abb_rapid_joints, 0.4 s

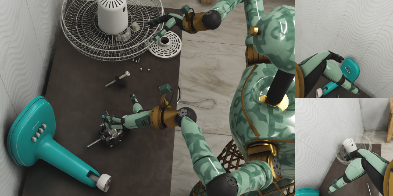R joints 160 77 46 141 65 82 -8, 407 -257 374, 82 39 -42, 21 -89 -41, 81, tips 13 -10 103, 18 89 104, 3 90 105. L joints 141 37 64 119 58 61 -12, 478 64 433, 61 -67 -42, -70 -70 9, 81, tips 13 10 103, 18 -89 104, 3 -89 105. Torso joints 699. Camera 373 714 1615, 2 -50 -86, -100 -9 3
T_ROB_R: MoveAbsJ [160.2,76.8,46.5,140.6,65.2,81.8,-8.4], vmax, fine, tool0;
T_ROB_R: g_MoveTo 80.6;
T_ROB_R: Set_thumb [12.6,-10.3,103.3];
T_ROB_R: Set_index [17.8,89.0,104.3];
T_ROB_R: Set_middle [3.4,89.6,105.3];
T_ROB_L: MoveAbsJ [140.6,37.0,63.8,119.4,58.2,60.7,-11.8], vmax, fine, tool0;
T_ROB_L: g_MoveTo 80.6;
T_ROB_L: Set_thumb [12.7,10.3,103.3];
T_ROB_L: Set_index [17.8,-89.0,104.3];
T_ROB_L: Set_middle [3.4,-89.5,105.3];
Set_torso [698.6];

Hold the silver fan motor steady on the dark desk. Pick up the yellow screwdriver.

T_ROB_R: MoveAbsJ [160.6,76.4,47.0,140.2,66.2,82.0,-8.8], vmax, fine, tool0;
T_ROB_L: MoveAbsJ [140.9,36.9,64.1,118.8,59.1,60.6,-12.7], vmax, fine, tool0;
Set_torso [655.7];
